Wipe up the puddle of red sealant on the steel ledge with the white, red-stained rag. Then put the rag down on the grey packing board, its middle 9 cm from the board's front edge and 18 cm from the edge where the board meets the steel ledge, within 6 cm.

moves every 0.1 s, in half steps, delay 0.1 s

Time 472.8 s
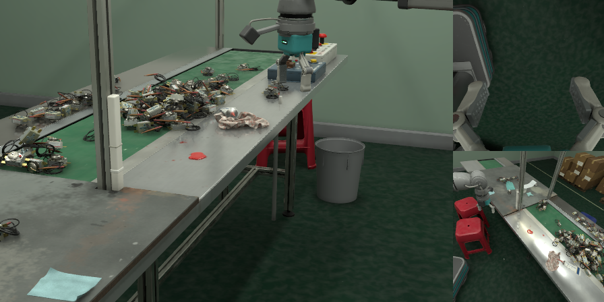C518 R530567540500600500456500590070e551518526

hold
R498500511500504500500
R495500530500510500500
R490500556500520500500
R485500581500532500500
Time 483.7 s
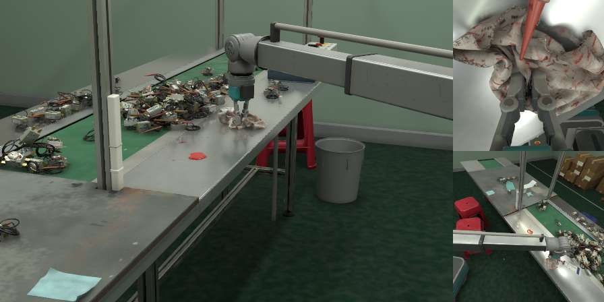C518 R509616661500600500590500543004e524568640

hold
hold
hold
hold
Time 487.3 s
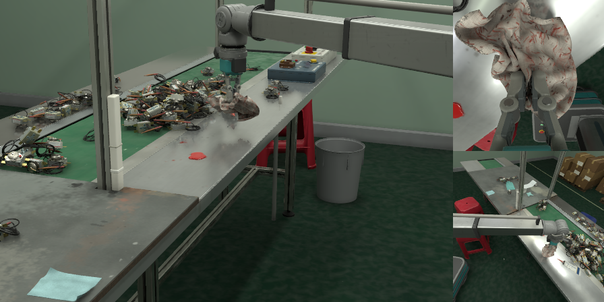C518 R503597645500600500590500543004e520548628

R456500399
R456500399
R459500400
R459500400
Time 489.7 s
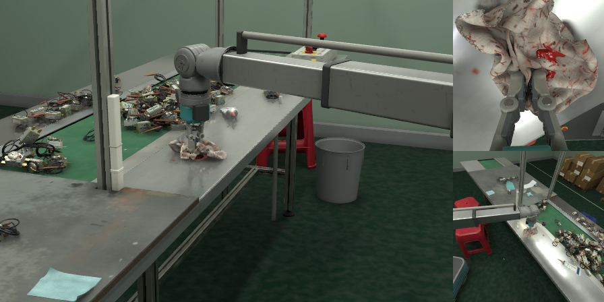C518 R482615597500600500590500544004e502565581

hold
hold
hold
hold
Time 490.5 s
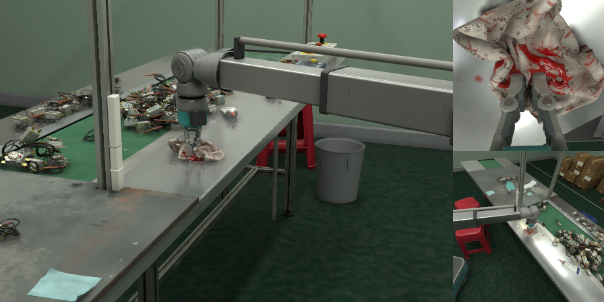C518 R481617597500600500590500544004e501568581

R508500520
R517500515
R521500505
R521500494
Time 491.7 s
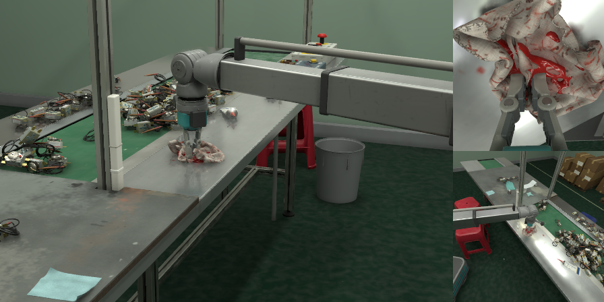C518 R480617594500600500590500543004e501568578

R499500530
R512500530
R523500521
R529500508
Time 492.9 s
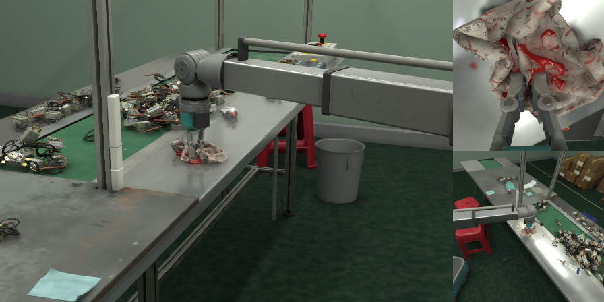C518 R482617593500600500590500543004e503568578

R482500526
R495500532
R510500531
R520500524
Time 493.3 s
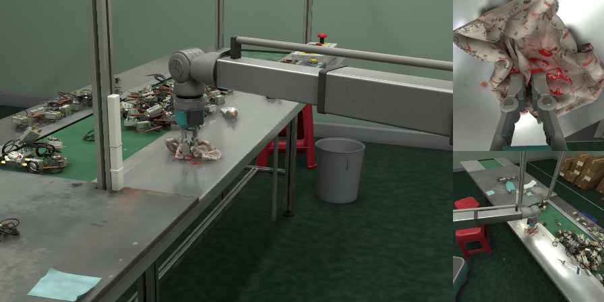C518 R480617599500600500590500544004e499568582

R528500511
R528500495
R522500480
R512500470
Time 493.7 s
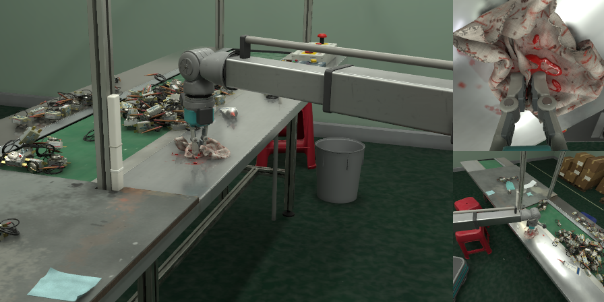C518 R485617600500600500590500543004e504568584

R498500467
R484500470
R474500482
R468500495
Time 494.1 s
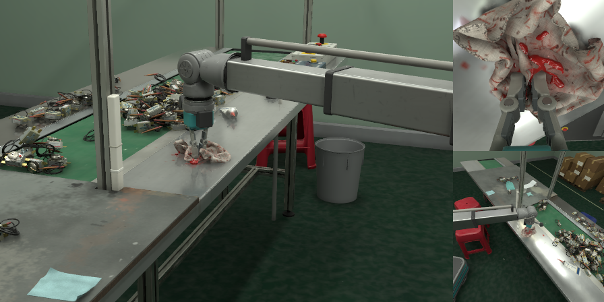C518 R483617593500600500590500543004e503568578

R472500511
R479500523
R493500533
R507500534
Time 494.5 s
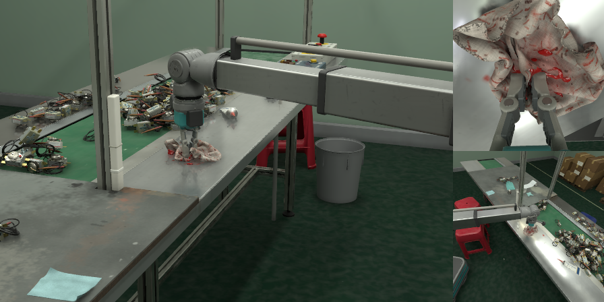C518 R479617597500600500590500544004e499568580

R521500526
R529500514
R532500498
R526500483
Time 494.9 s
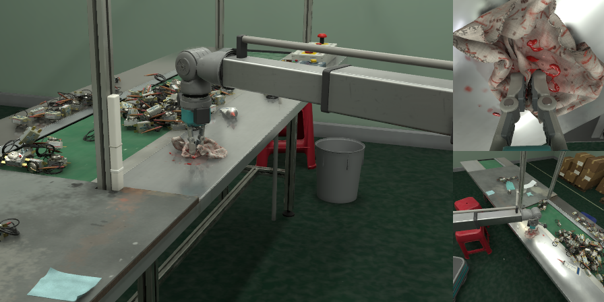C518 R484617601500600500590500543004e502568585

R514500471
R501500463
R484500465
R473500476
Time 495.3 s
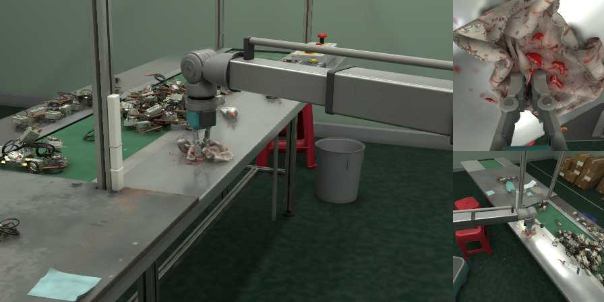C518 R486617595500600500590500543004e506568580

R467500493
R467500509
R476500522
R489500532
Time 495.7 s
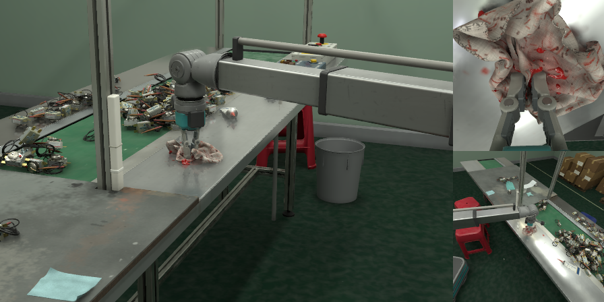C518 R479617594500600500590500543004e500568578

R506500536
R519500531
R529500519
R533500502
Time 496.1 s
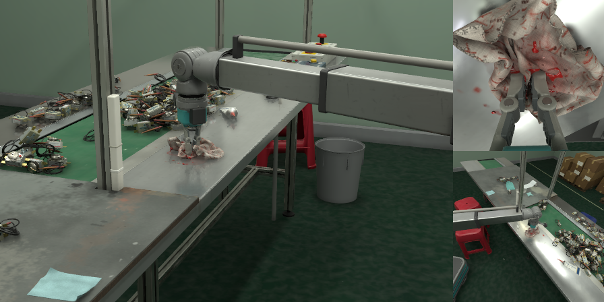C518 R481617601500600500590500543004e500568584

R528500485
R519500471
R503500463
R488500464
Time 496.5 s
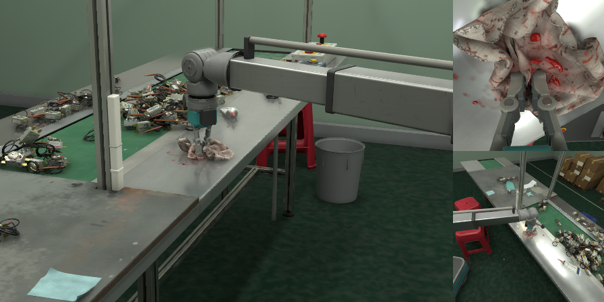C518 R486617597500600500590500543004e506568582

R475500473
R469500486
R476500494
hold
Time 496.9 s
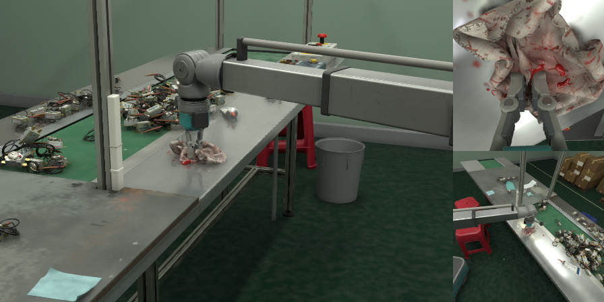C518 R482617593500600500590500543004e502568577

hold
hold
hold
R497494499e499494498
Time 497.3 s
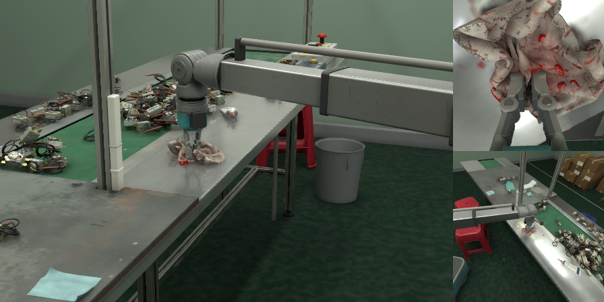C518 R481617592500600500590500543004e501568577

R497480499e499480498
R500464500e499466498
R502450499e500458500
R500442500e500456500
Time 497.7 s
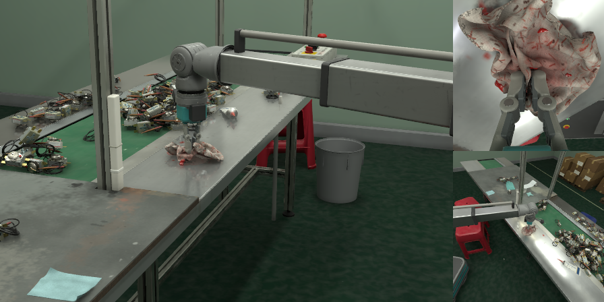C518 R481611592500600500590500543004e501564577

R500442500e498456501
R500444500e500456500
R500444500e500456500
R500450500e500456500
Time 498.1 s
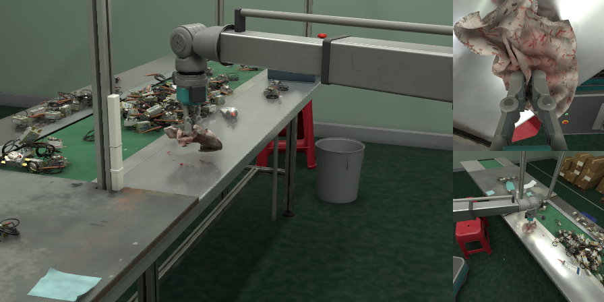C518 R481600592500600500590500543004e501551577

R500464500e500464500
R500482500
hold
hold
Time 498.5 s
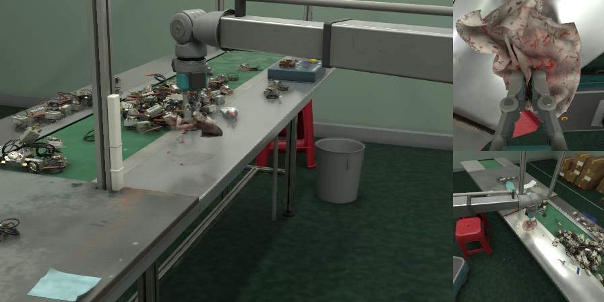C518 R481595592500600500590500543004e501546577

hold
hold
hold
hold
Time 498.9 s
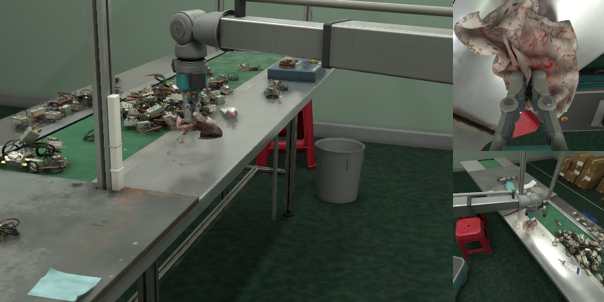C518 R481595592500600500590500544004e501546577

hold
hold
hold
hold
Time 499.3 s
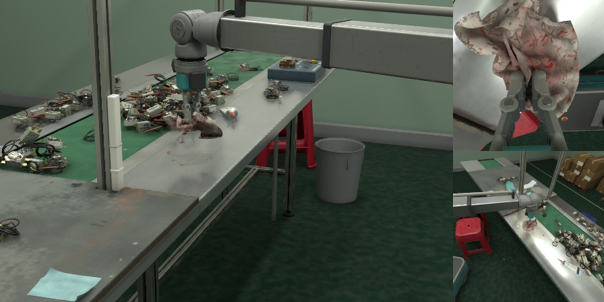C518 R481595592500600500590500543004e501546577

hold
hold
hold
hold
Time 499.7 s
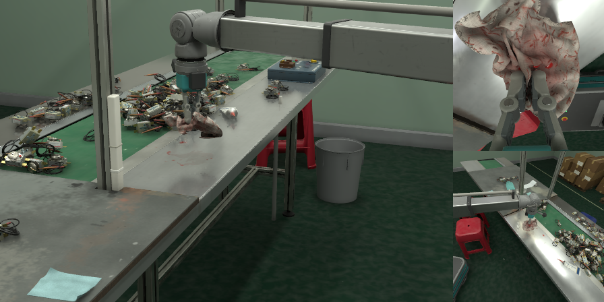C518 R481595592500600500590500544004e501546577

hold
hold
hold
hold
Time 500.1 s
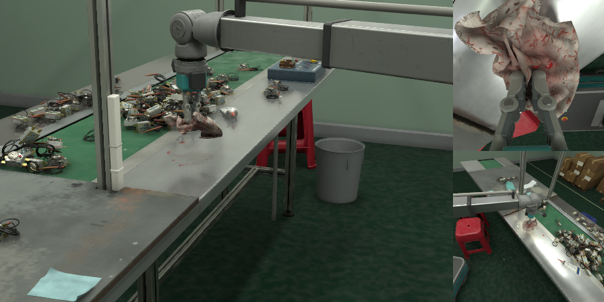C518 R481595592500600500590500543004e501546577

hold
hold
hold
hold
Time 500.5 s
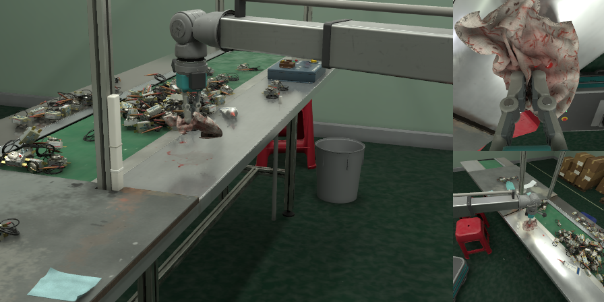C518 R481595592500600500590500544004e501546577

hold
hold
hold
hold
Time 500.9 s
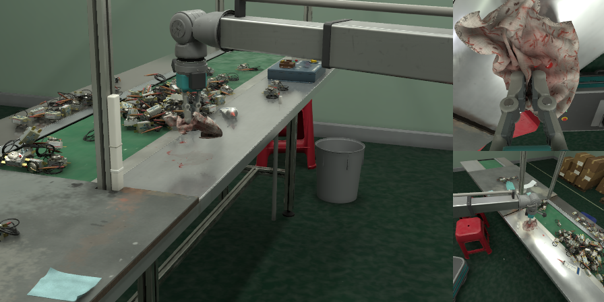C518 R481595592500600500590500543004e501546577

hold
hold
hold
hold
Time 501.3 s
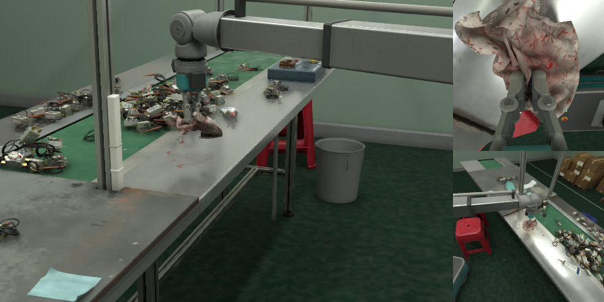C518 R481595592500600500590500543004e501546577

hold
hold
hold
hold
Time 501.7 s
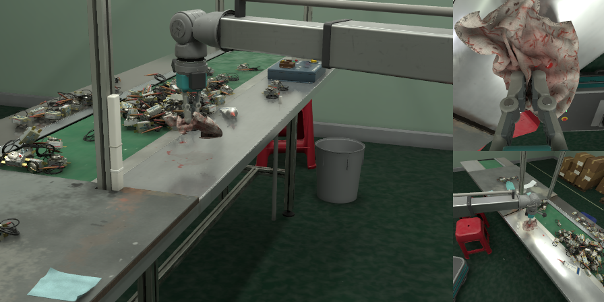C518 R481595592500600500590500543004e501546577

hold
hold
hold
hold
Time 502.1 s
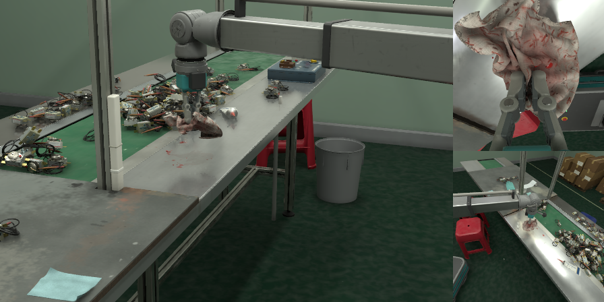C518 R481595592500600500590500544004e501546577

hold
hold
hold
hold
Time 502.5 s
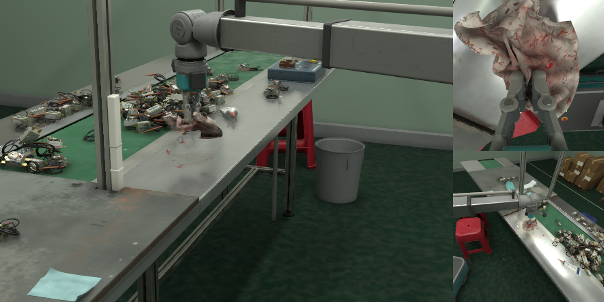C518 R481595592500600500590500544004e501546577

hold
hold
hold
hold
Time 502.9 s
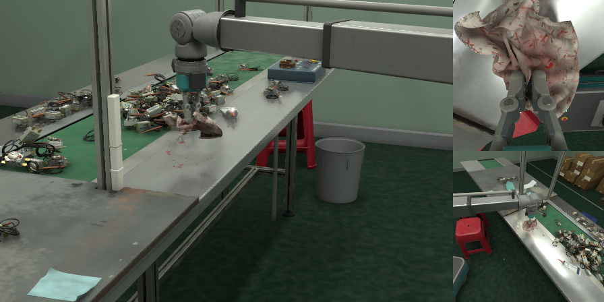C518 R481595592500600500590500543004e501546577

hold
hold
hold
hold
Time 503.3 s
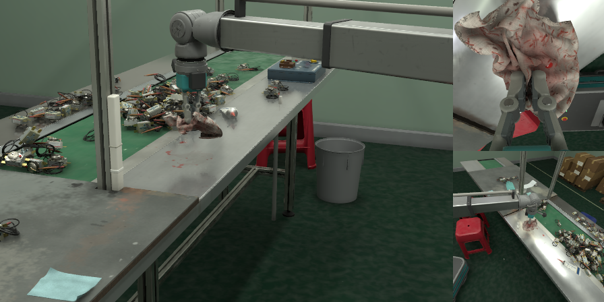C518 R481595592500600500590500543004e501546577

hold
hold
hold
hold
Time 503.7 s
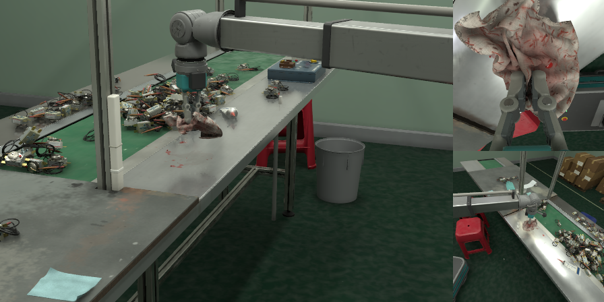C518 R481595592500600500590500543004e501546577

hold
hold
hold
hold
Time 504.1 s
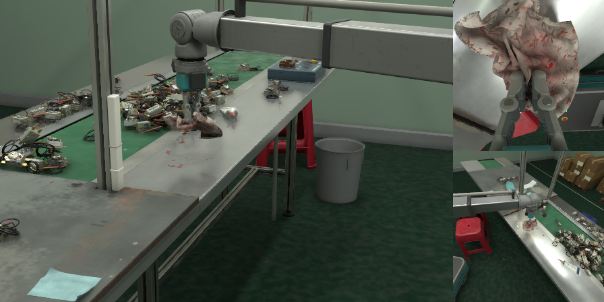C518 R481595592500600500590500543004e501546577

hold
hold
hold
R472500522
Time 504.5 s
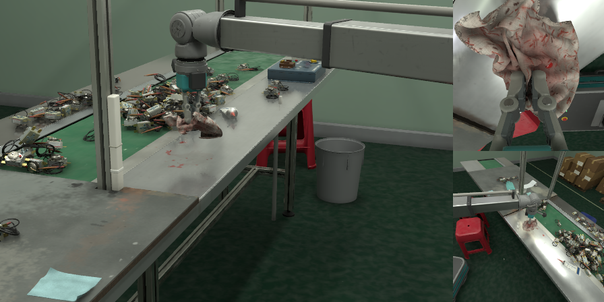C518 R481595592500600500590500543004e501546577

R447500545
R434502556
R441500551
R464500529
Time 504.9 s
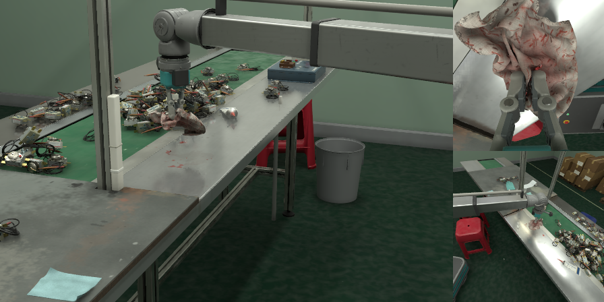C518 R470595602500600500590500543004e491546585

R488500509
hold
hold
hold
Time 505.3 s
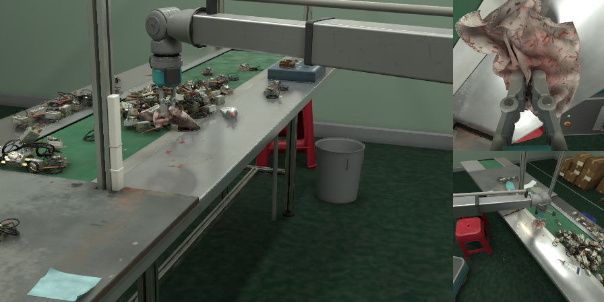C518 R467595604500600500590500544004e487546588

hold
R500508500e500508500
R500522500e500524500
R500540500e500536500
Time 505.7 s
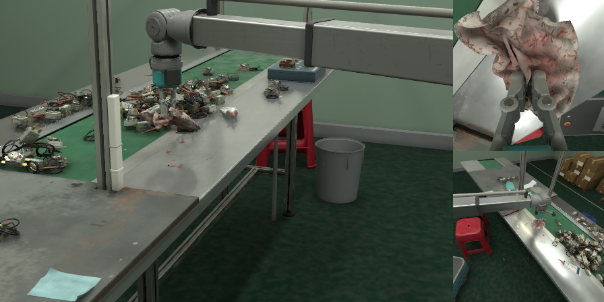C518 R467596604500600500590500544004e487547588

R500552500e500544500
R500556500e500544500
R500556500e500544500
R500556500e500544500
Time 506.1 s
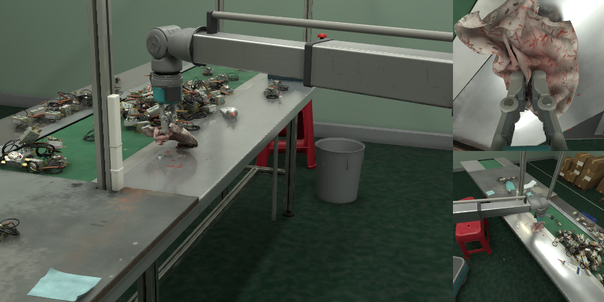C518 R467606604500600500590500544004e487556588

R500556500e500544500
R500548500e500544500
R500534500e500534500
hold
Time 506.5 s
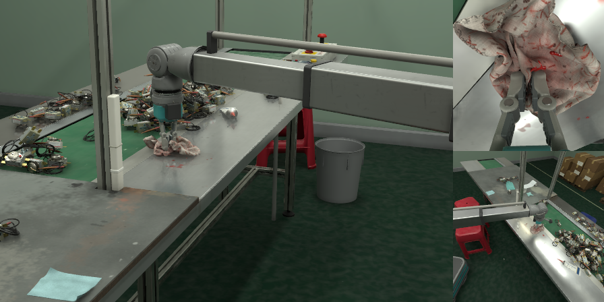C518 R467617604500600500590500543004e487568588

hold
hold
hold
hold
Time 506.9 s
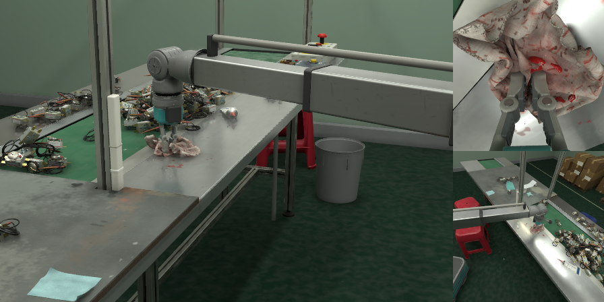C518 R467617604500600500590500544004e487568588

R493500498
R487500499
R487500505
R495500515
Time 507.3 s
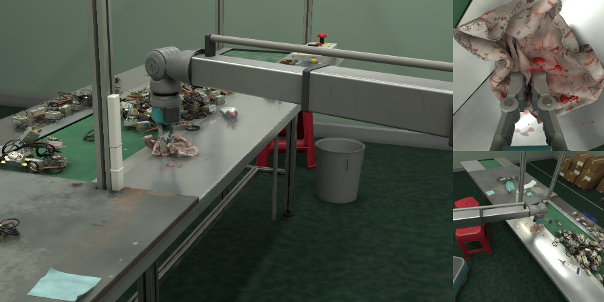C518 R465617604500600500590500544004e486568588

R505500517
R515500516
R522500506
R522500496
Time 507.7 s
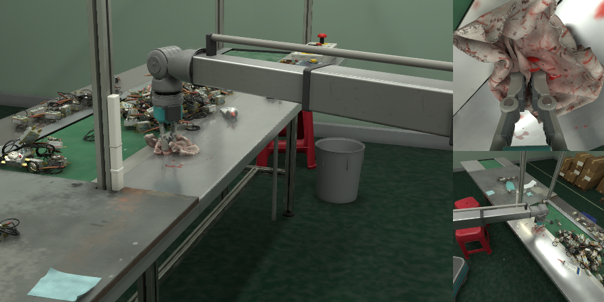C518 R467617607500600500590500544004e486568591

R515500483
R506500476
R494500474
R482500477
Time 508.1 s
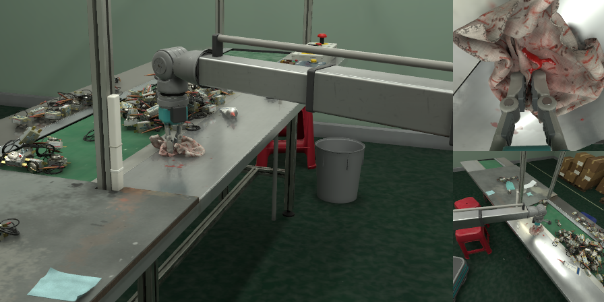C518 R470617603500600500590500543004e490568588

R476500488
R473500502
R478500515
R486500525
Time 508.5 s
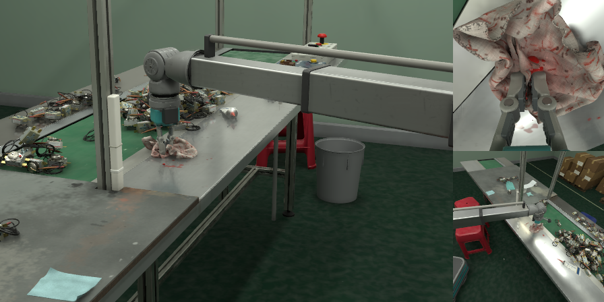C518 R465617602500600500590500544004e486568586

R500500528
R512500525
R521500515
R525500503
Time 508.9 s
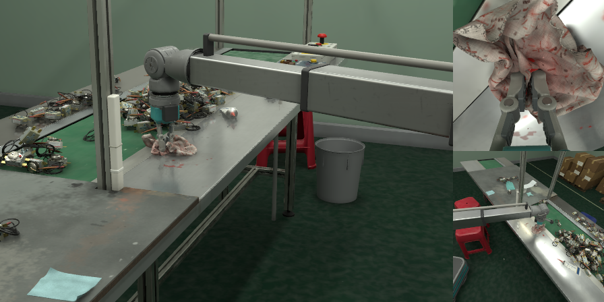C518 R466617607500600500590500544004e485568591

R525500486
R521500472
R511500461
R500500457
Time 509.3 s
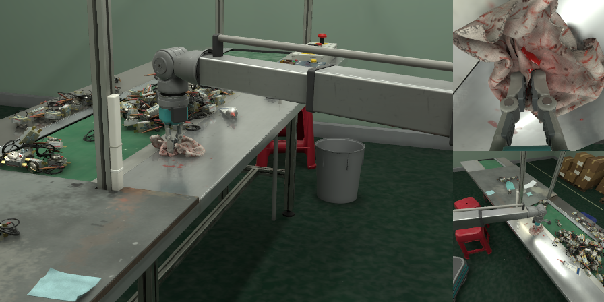C518 R470617603500600500590500543004e490568588

R489500461
R481500469
R479500480
R481500490
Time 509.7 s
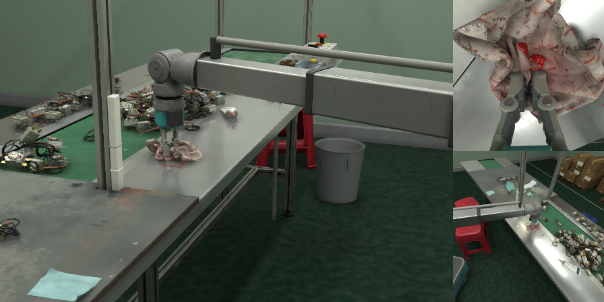C518 R467617595500600500590500544004e488568580

R489500500
R500500504
R514500503
R525500497
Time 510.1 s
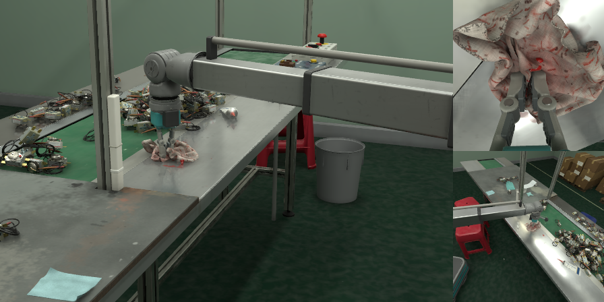C518 R467617595500600500590500544004e488568580

R531500486
R532500472
R527500459
R515500451
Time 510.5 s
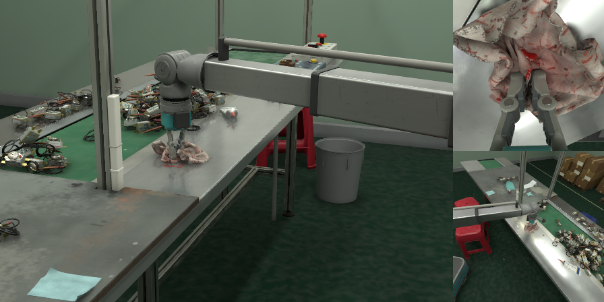C518 R473617591500600500590500543004e493568577

R502500450
R491500454
R482500464
R478500476
